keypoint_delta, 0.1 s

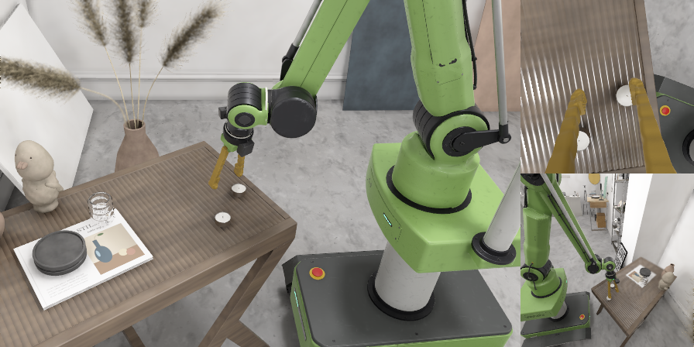R -34 769 968, -14 96 24, 76 -5 65, 64. Camera 830, 4 61 79, 100 -7 0

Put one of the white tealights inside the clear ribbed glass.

R506497511511503472494505490
